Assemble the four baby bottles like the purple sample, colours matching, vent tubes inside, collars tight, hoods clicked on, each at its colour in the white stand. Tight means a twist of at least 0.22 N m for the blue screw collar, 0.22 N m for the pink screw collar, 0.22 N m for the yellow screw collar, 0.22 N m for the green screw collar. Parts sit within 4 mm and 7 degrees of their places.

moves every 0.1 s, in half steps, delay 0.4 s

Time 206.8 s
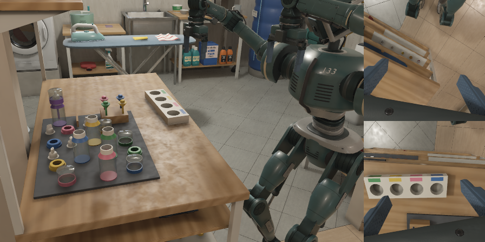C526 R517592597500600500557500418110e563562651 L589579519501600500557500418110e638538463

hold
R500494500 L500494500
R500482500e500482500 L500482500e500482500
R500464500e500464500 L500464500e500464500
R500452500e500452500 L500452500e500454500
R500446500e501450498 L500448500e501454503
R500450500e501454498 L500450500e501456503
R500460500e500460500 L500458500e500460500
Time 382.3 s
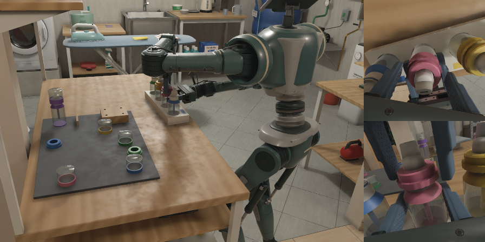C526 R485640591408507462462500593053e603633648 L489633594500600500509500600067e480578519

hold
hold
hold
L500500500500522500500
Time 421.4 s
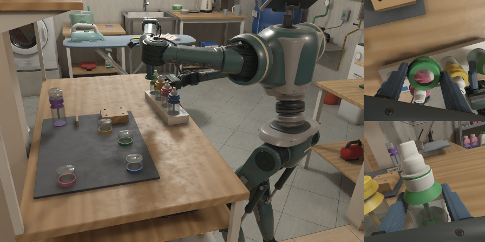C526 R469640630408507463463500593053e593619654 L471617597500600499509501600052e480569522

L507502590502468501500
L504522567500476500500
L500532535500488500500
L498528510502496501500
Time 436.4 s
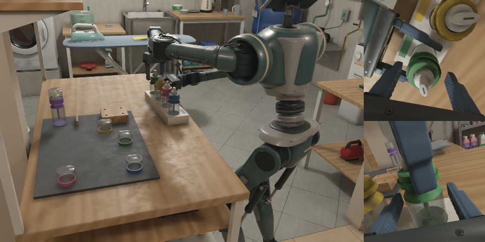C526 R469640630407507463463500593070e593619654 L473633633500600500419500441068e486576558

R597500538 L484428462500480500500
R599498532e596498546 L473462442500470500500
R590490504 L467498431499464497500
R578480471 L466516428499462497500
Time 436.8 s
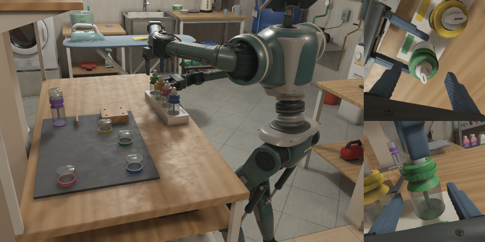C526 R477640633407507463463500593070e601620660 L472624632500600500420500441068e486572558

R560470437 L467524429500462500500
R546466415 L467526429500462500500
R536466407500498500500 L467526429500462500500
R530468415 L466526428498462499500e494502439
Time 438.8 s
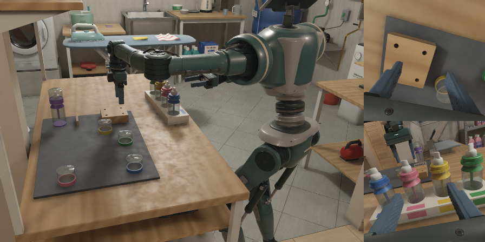C526 R512629614408507462462500593070e630622670 L440635562500600500536500407068e485577501

L479516454500476500500
L486510468500484500500
L491504485500492500500
L496502494500496500500
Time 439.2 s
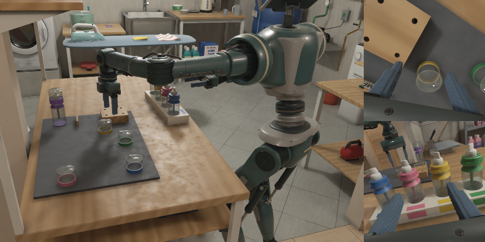C526 R512629614408507462462500593070e630622670 L433640547500600500560500420068e487578494

hold
L500500500
hold
hold
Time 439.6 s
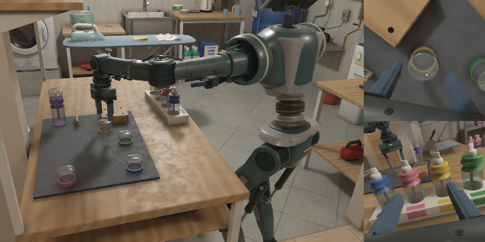C526 R512629614408507462462500593070e630622670 L430643539501600500571500429068e488579492

L500514500
L499530502
L500542500
L499546502499500502500
L500540500
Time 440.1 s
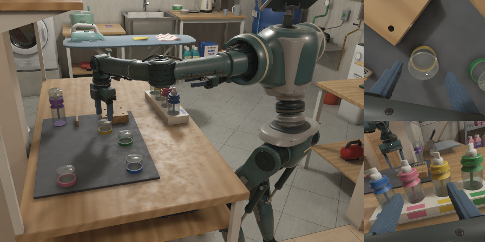C526 R512629614408507462462500593070e630622670 L430643539500600500571500429068e488579492

L500528500
L498514499
hold
hold
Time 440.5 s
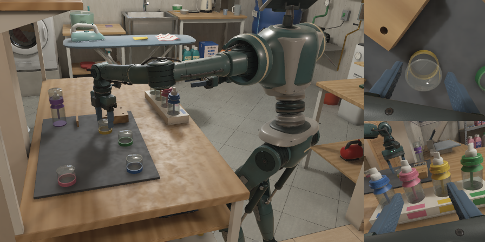C526 R512629614408507462462500593070e630622670 L430652539500600500571500429068e488580493

hold
L500500500500500500476
hold
hold
hold
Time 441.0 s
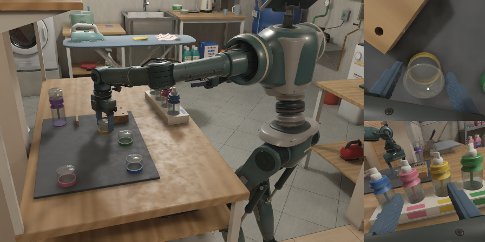C526 R512629614408507462462500593070e630622670 L430655539500600500571500429068e488581494

hold
hold
L502490501
L502470501
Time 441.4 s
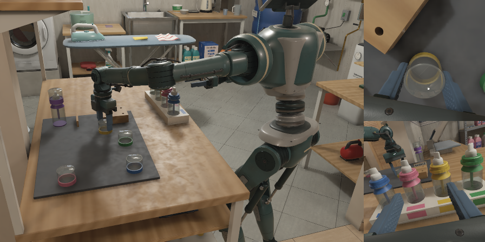C526 R512629614408507462462500593070e630622670 L430655539500600500571500429053e488581494

L509448510e501482492
L520432528e503478493
L537434551
L549448567
L556460577
L559462580
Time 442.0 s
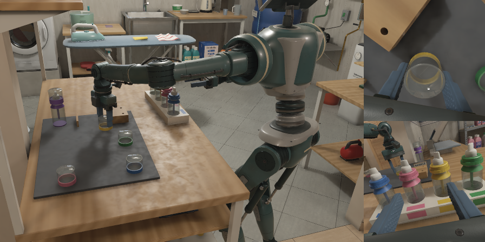C526 R512629614408507462462500593070e630622670 L430649540500600500571500429053e488580493

L557462579
L557462579
L557462579e486486542
L559462580e486482548
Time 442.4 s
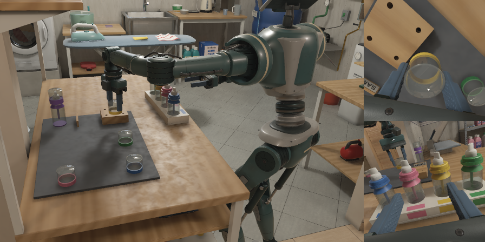C526 R512629614408507462462500593070e630622670 L440637553499600499571500429053e487577495

L559462580
L557462579
L557462579
L557462579
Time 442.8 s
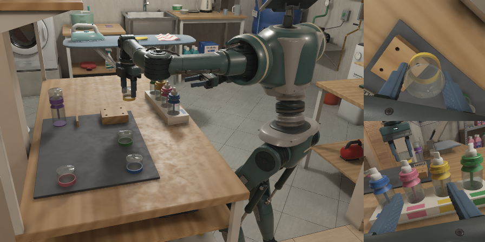C526 R512629614408507462462500593070e630622670 L451629570499600500571500429053e484575502

L558460582
L557462579
L556464577e503474573
L553468573
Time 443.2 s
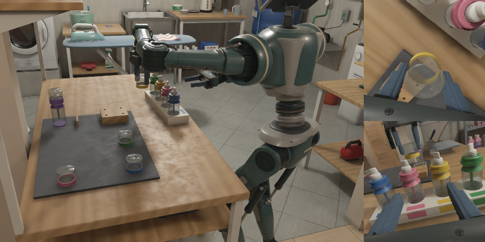C526 R512629614408507462462500593070e629622670 L463621587500600499571500429053e481572514

L544484560
L525506537
L509516515
L501512503
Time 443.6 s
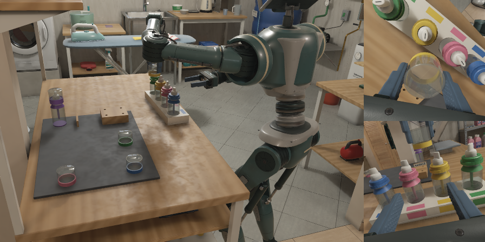C526 R512629614408507462462500593070e629622670 L475613604500600499571500429053e480568530

L500506500
hold
hold
hold
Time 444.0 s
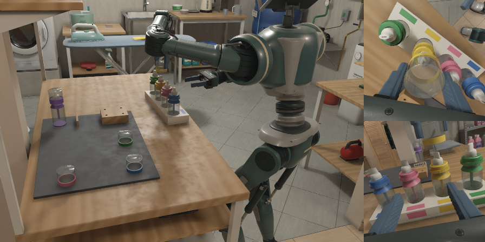C526 R512629614408507462462500593070e630622670 L481612613500600500571500430053e481566538

L498520499
L496540498
L496544498
L498534499
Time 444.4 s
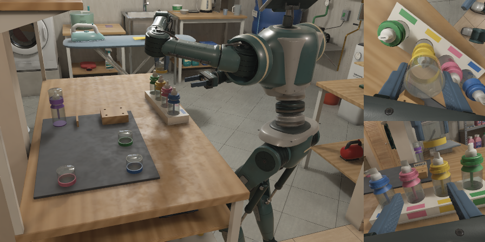C526 R512629614408507462462500593070e630622670 L481613613500600500571500429053e481567538

L500530500
L500530500
L500528500
L498522499
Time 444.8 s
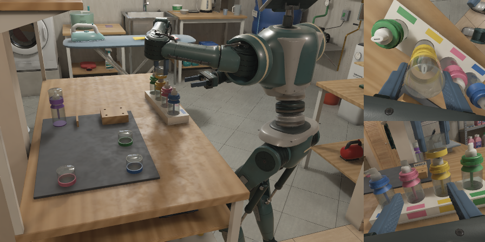C526 R512629614408507462462500593070e630622670 L481620613500600500571500429053e481570538

L500514500
hold
hold
hold
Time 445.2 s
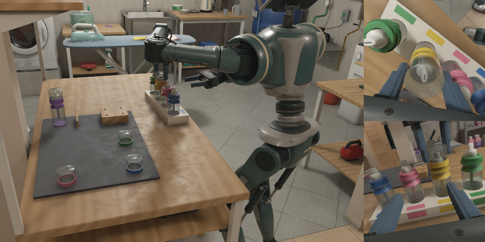C526 R512629614408507462462500593070e630622670 L481626613499600500571500429053e481572538

L500508500
L500516500
L500524500
L500530500
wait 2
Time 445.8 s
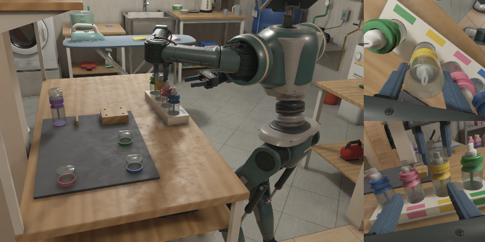C526 R512629614408507462462500593070e630622670 L481627613499600500571500429053e481573538

L500518500
L500508500
L500500500
L501492498
hold
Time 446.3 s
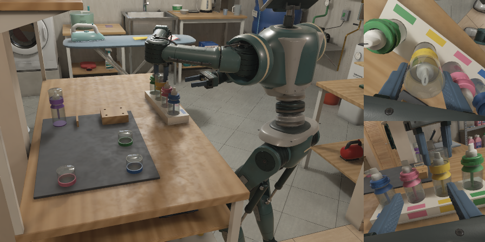C526 R512629614408507462462500593070e630622670 L481628613499600500571500429053e481573538

L500494500
hold
hold
hold
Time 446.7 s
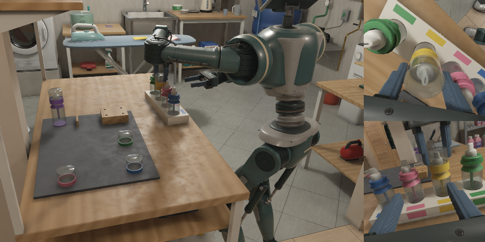C526 R512629614408507462462500593070e630622670 L481627613500600500571500429053e481573538

L500504500
L500508500500500500515
hold
hold
hold
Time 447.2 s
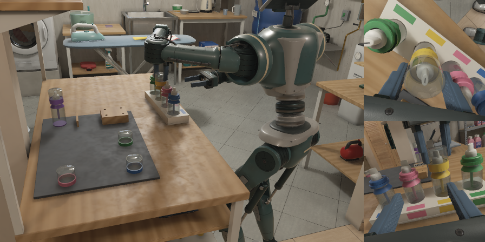C526 R512629614408507462462500593070e630622670 L481627613500600500571500429053e481573537

L500496500
L500478500
L500456500
L501428498
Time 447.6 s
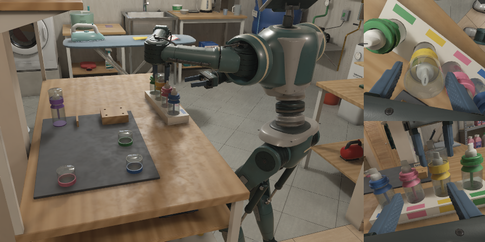C526 R512629614408507462462500593070e630622670 L481628613500600500571500429068e481573537

L498412488
L496438455e499472458
L491480415e495494417
L486512396e496510398
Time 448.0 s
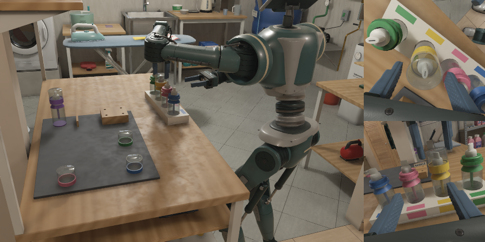C526 R512629614408507462462500593070e630622670 L481621613500600500571500429068e481572537

L487524394
L490530393
L490530393
L488528392
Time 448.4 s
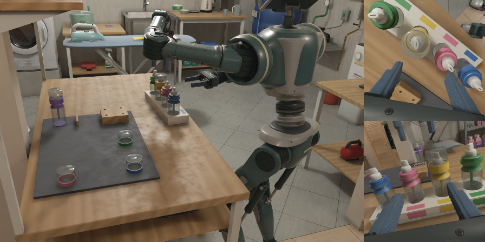C526 R512629614408507462462500593070e630622670 L480611601499600500571500429068e481567529

L488526392
L487526394
L487528394
L487528394
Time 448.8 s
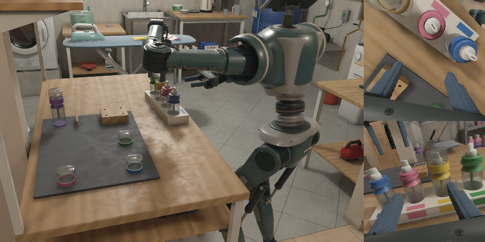C526 R512629614408507462462500593070e630622670 L477618575500600500571501429068e485572501

L487528394
L487526394
L488526392e574514430
L490526393e575514437
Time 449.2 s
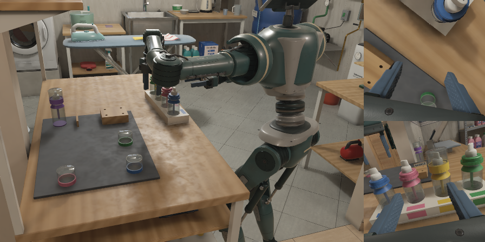C526 R512629614408507462462500593070e630622670 L475622556500600500571500429068e492575485

L487526394e575514443
L487528394
L487528394
L488528392
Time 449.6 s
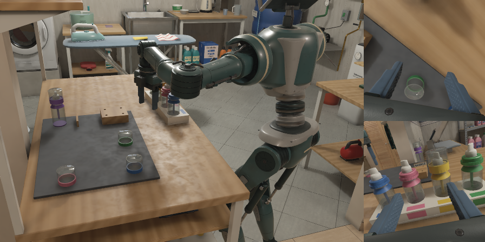C526 R512629614408507462462500593070e630622670 L473628533500600500571500429068e507577468

L487526394500502500503e559508473
L488526392
L486526396
L488526397
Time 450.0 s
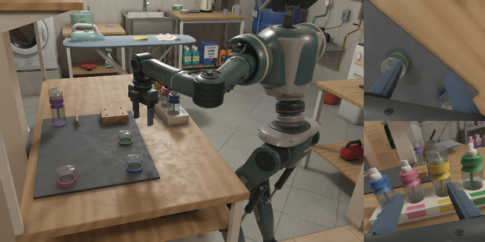C526 R512629614408507462462500593070e630622670 L471634510500600500571500429068e523579458

L490524406e530506491
L493518430
L493512456
L497506477
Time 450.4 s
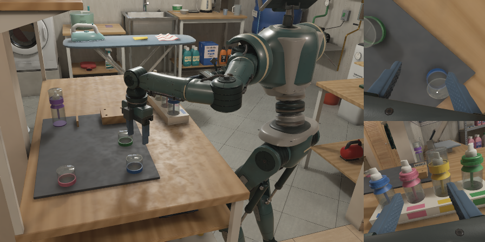C526 R512629614408507462462500593070e630622670 L468639488500600500570500429071e534580454

L498502490
hold
L500500500
hold
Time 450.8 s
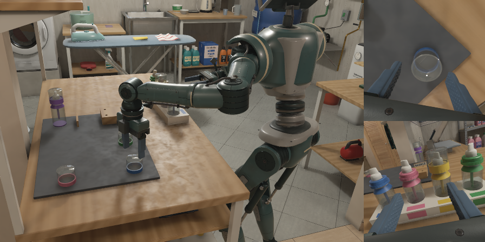C526 R512629614408507462462500593070e630622670 L467643475500600500570500429071e539581452

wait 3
L502514501
L504528502
L504540502
L502542501
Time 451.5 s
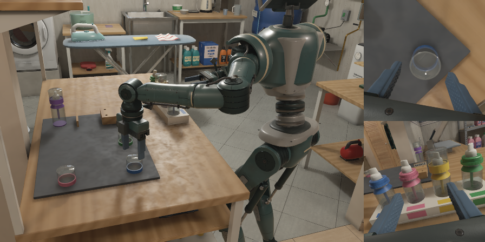C526 R512629614408507462462500593070e630622670 L467643474500600500570500429071e539581452

L500538500e497508501
L500528500e497510501
L500514500
hold
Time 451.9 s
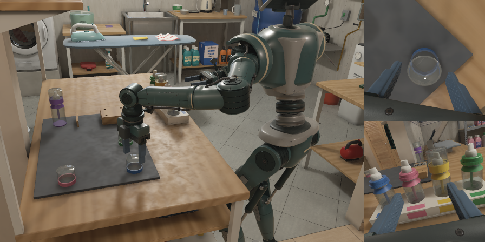C526 R512629614408507462462500593070e630622670 L468648474500600500570500429071e539581452

hold
hold
L500500500500500500474
hold
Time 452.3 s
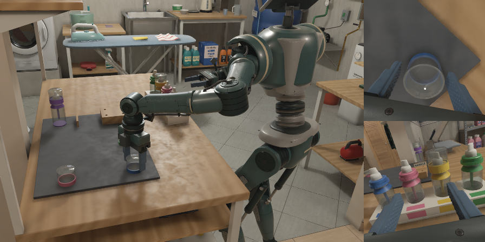C526 R512629614408507462462500593070e629622670 L468654474500600500570500429071e538582453

hold
hold
hold
hold
L500496500
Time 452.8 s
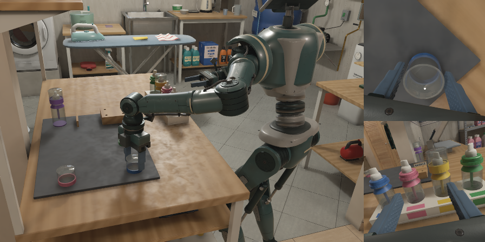C526 R512629614408507462462500593070e629622670 L468654474500600500570500429057e538582453

L501478503
L504458511
L514450543e505494498
L525452578e500500500
L530456598e488498503
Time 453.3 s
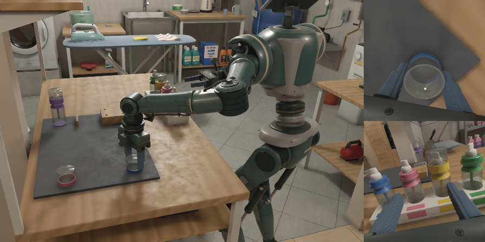C526 R512629614408507462462500593070e629622670 L468654474500600500570500429053e538582453

L530458602e478494506
L533460604e470500509
L533458604
L532458603
